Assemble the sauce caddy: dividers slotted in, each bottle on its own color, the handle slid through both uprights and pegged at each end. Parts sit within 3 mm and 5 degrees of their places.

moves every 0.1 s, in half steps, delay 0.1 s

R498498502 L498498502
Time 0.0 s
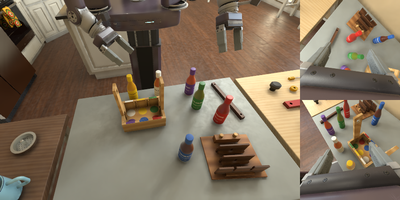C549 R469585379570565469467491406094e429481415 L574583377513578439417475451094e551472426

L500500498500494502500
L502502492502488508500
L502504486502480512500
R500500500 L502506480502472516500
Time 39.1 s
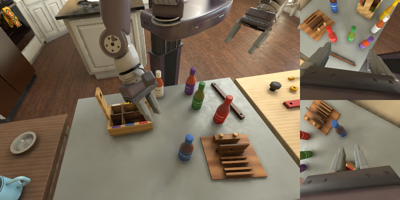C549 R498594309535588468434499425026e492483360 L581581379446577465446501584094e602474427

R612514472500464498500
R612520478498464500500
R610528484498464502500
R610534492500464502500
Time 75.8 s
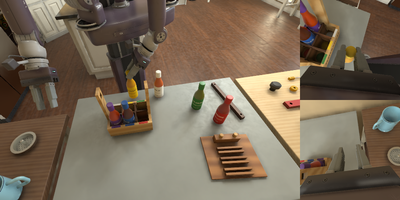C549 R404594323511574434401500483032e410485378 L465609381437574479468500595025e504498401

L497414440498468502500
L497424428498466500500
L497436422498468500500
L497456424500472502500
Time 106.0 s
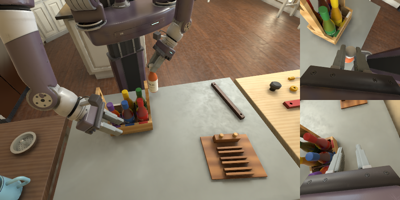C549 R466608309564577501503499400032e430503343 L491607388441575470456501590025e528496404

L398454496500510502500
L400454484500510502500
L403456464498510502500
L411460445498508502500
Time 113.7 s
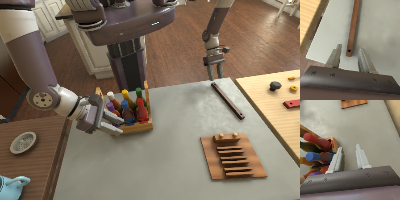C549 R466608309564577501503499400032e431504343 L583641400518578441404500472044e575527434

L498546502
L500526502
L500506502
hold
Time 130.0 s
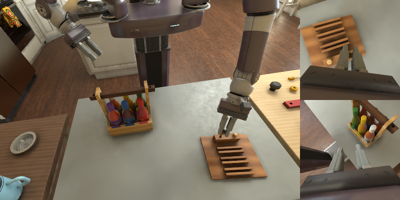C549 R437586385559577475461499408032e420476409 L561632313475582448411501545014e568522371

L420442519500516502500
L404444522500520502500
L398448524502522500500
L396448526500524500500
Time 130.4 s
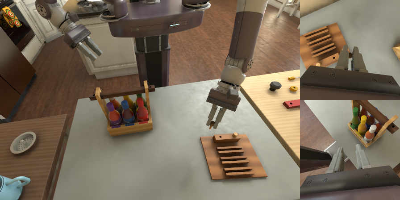C549 R437586385559577475461499408032e421476410 L545620316469582451416501554014e559509372

L396448526500526502500
L394452528500526502500
L396454528502526502500
L394454526502528502500
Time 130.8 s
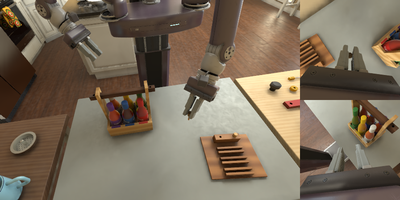C549 R436586385559577475461499408032e421476409 L523609321462582457427501568014e547499375

L394454526500528502500
L394454528500528502500
L394456528500528500500
L392458528500528500500
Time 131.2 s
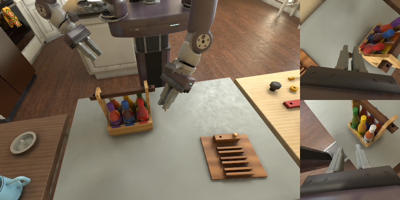C549 R436586385559577475461499408032e421476410 L504601326455582464439501579014e535492379

L394458528500528502500
L394458528500526502500
L394460528500526502500
L392460528500526502500
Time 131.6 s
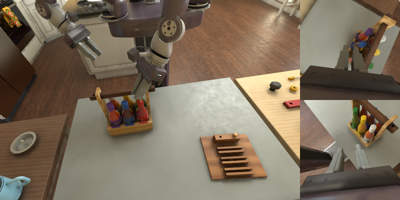C549 R436586385559577475461499408032e421476410 L478591332449582475458501591014e524487382

L394464528500524502500
L396466528500522500500
L394468526500520500500
L398474526500518502500
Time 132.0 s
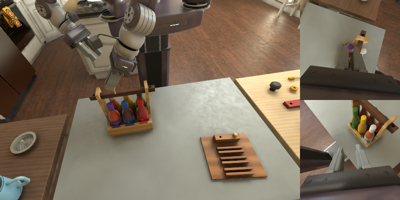C549 R436586385559577475461499408032e421476410 L456584337445582485474501597014e514486386

L412486523500516502500
L434500517500512502500
L464514509
L488522504
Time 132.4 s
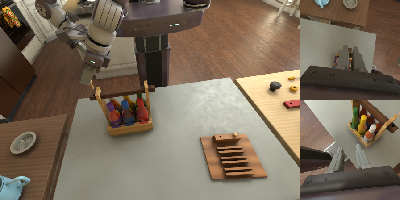C549 R436586386559577474461499408032e421476410 L437581341444582492486500599014e505491388

L500518502
hold
hold
hold
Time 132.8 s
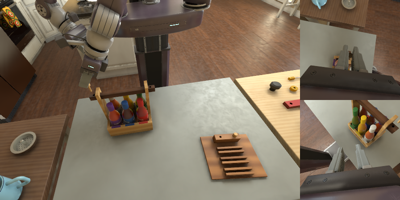C549 R436586385559577475461499408032e421476410 L435585342443582492486500599014e503494387

L504514502
L504530502
L504532502
L504522502
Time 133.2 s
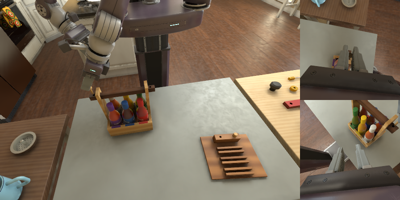C549 R436586386559577474461499408032e421476410 L435589342443582492486500599014e502496386

L504512502
hold
L502498504
hold
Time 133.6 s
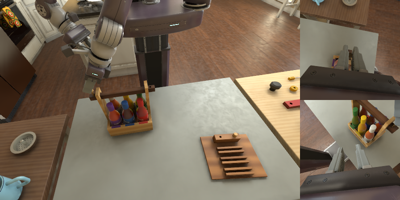C549 R436586385559577475461499408032e421476410 L435591342443582492486500599014e502498385

hold
L502498502
L502504502
L502516502
L504524502
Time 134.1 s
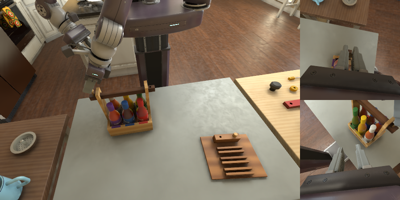C549 R436586385559577475461499408032e421476410 L435592342443582492486500599014e502498385

L504526502
L504518502
L502508504
L502500504500502500513
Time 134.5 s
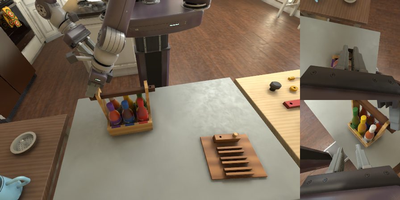C549 R436586385559577475461499408032e421476410 L435597342443582492486500599014e501502384

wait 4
L502498502
hold
hold
L502478502
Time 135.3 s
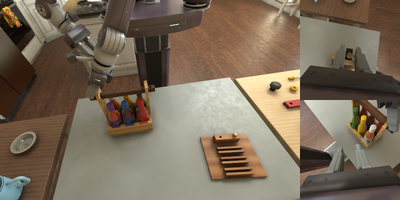C549 R436586385559577475461499408032e421476410 L435597342443582492487500599027e501502384

L506460500500498500500
L522462488502494502500
L542478473504490502509
L567498457506486504500
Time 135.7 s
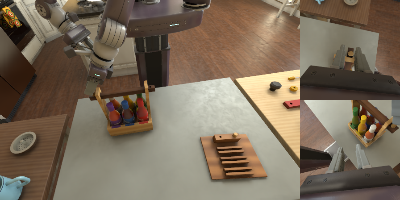C549 R436586386559577474461499408032e421476410 L438591340443582492484499599027e503498385

L585508447506482506500
L595516444506480508500
L601518444506478508500
L601520450504476508500
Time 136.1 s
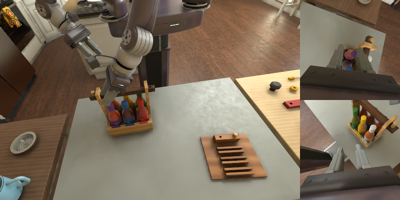C549 R436586385559577475461499408032e421476410 L456594328440579488471493596036e513498379

L601520454502476508500
L603522456500476508500
L603522458500476506500
L605522462498474506500
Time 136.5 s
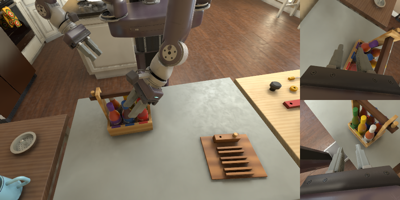C549 R436586385559577474461499408032e421476410 L478598318438576478455489589036e525500372

L607522466498474506500
L610522472496474506500
L610522476496474506500
L612524480494472504500
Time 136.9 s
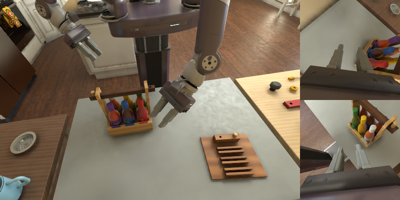C549 R436586385559577475461499408032e421476410 L501603311440572465440488579036e539504369

L612524484494472502500
L612524488494472500500
L614526492494470500500
L614526498494470500500
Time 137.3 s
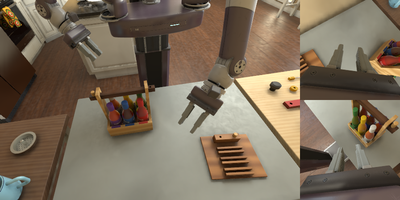C549 R436586385559577475461499408032e421476410 L525609307447569451425490566036e552508369

L614528504494472498500
L614530510494472496500
L612530516494470494500
L610532520494470494500
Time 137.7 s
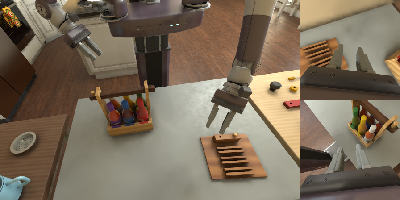C549 R436586385559577475461499408032e421476410 L550615308460567438413493549036e565513371

L608536526496472494500
L598538528496474492500
L586540527496476492500
L556542521498484494500
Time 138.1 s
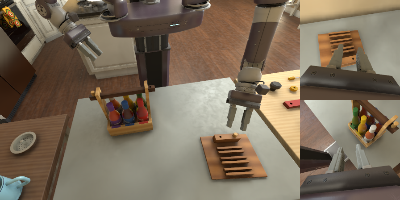C549 R437586385559577475461499408032e421476410 L569622313474566430406498533036e576519375

Re502500500 L526538512500492498500e518530486
L506522504
L500508502
hold
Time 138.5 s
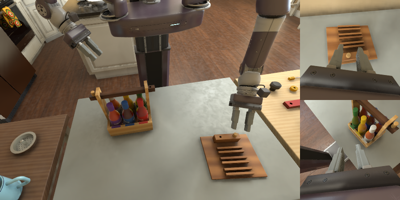C549 R437586385559577475461499408032e421476410 L577630316481566428403500526036e580525374

hold
hold
hold
hold
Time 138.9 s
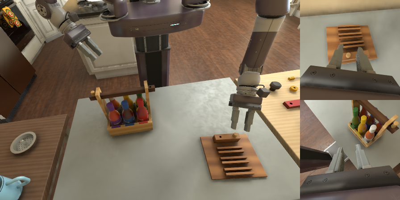C549 R437586385559577474461499408032e421476410 L577630316481566428403500526036e580525374

L498498500
hold
hold
hold
L500520504
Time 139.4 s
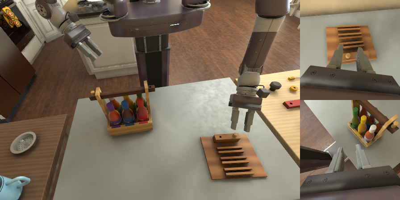C549 R437586385559577475461499408032e421476410 L577630315481566428403500526036e580525374

L500542504
L500548502
L500542502500498498500
L500524502
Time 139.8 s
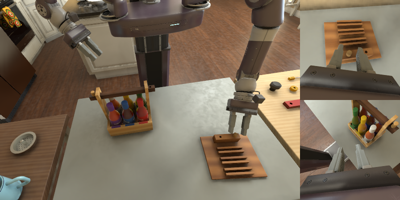C549 R437586385559577475461499408032e421476410 L577638315481567428403500526036e580532374

hold
L500498502
L500498502500500500464
hold
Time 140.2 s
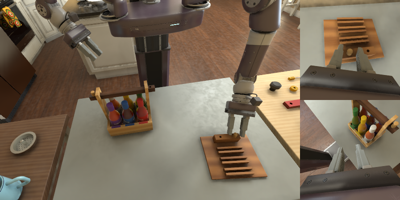C549 R436586386559577474461499408032e421476410 L577640315482567428403501525034e580535373

L500498502
hold
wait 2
L500482502
L500464502
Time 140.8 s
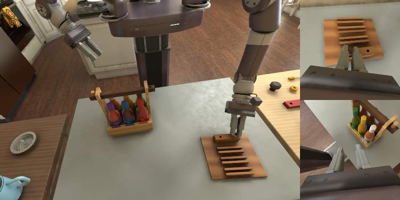C549 R437586385559577475461499408032e421476410 L577640315482567428403501525013e580535373

L498452502
L494446504500504500500
L476438510500512500500
L454434517500518502500
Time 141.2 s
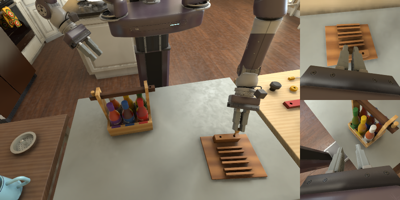C549 R437586385559577475461499408032e421476410 L576630316481567428404501527013e579526374

L432434525500526502500
L419434531500532502500
L413434533500536502500
L413436535500538502500
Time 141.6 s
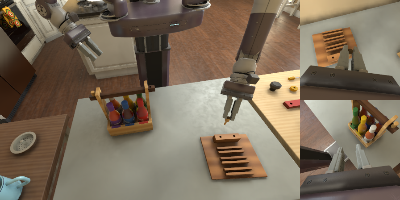C549 R437586385559577475461499408032e421476410 L561616321468567433410501544013e575512375

L415440535500540502500
L415444535500540502500
L415448535500540500500
L417450535500538500500
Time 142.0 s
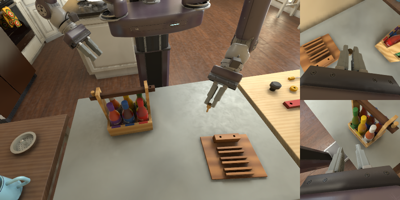C549 R437586385559577475461499408032e421476410 L543604328451567444426501567013e568500378

L417450537500538502500
L417450537500540502500
L415450537500540502500
L415452539500538502500
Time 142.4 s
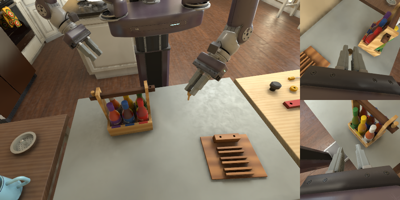C549 R436586385559577475461499408032e421476410 L525593335438567460447502585013e559491380

L411452542500538502500
L407452542500538502500
L405456544500536502500
L411464542502532500500
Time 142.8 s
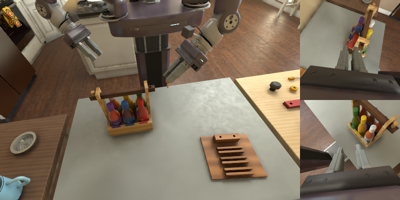C549 R436586385559577475461499408032e421476410 L506584343429567477471501596013e549483384

L429480533500524500500
L450498523500516502500
L474516512
L492524506500504502500
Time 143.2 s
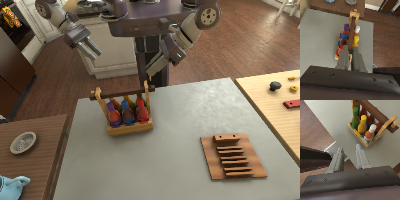C549 R436586386559577474461499408032e421476410 L492581349427567489486501599013e541480386

L500516502
L502506502
hold
hold
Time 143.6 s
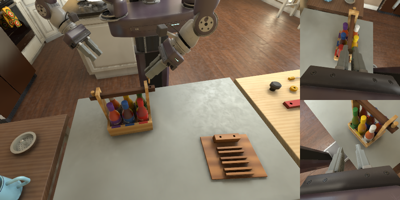C549 R436586385559577475461499408032e421476410 L492584349426566490487501599013e539483384

hold
hold
L504498502
hold
L504498502
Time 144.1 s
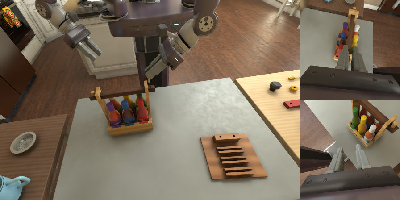C549 R436586385559577475461499408032e421476410 L492584350426567489487501599013e540483384

hold
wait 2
L502514502
L504530502
L504534502
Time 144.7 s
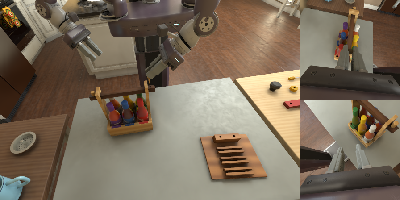C549 R436586386559577474461499408032e421476410 L492585350426567489487501599013e540484383

L502526502
L502512502
hold
hold
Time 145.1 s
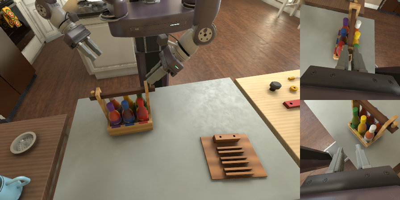C549 R436586385559577475461499408032e421476410 L492591349426566490487501599013e539489380

L502510502
L502524502
L504528502
L504524502
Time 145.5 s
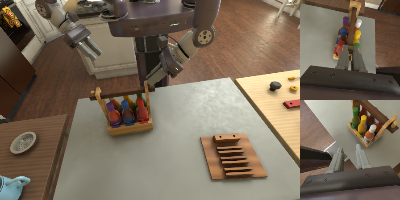C549 R436586386559577474461499408032e421476410 L492594349426566490487501599013e539491379

L504512502
L502504504500500500514
hold
hold
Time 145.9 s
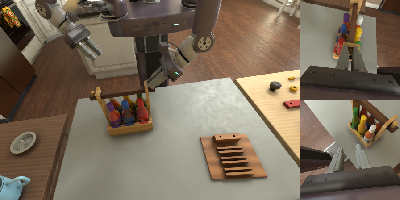C549 R436586385559577475461499408032e421476410 L493597349426566489487501599015e539494378

hold
hold
hold
L502474502
L504450502500498498500
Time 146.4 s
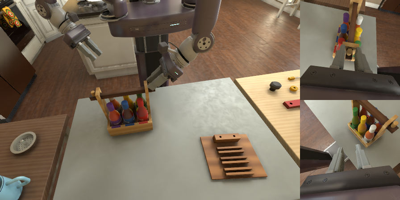C549 R436586385559577475461499408032e421476410 L492597350426567490487501599027e539494378

L514436498500492496500
L526436492502488494540
L548452479502486492540
L569472469502484490535
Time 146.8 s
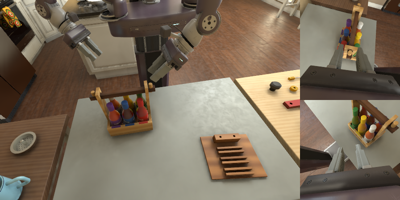C549 R436586386559577475461499408032e421476410 L496584348429569485480501598050e541483384

L585486463504480488500
L591494460504480488500
L577494467502484490500
L556492477502490494500
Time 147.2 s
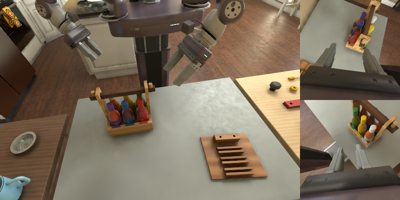C549 R436586385559577475461499408032e421476410 L514581340437575478467501595070e549478387

L530494489
L510498498500498498500
hold
L500498502
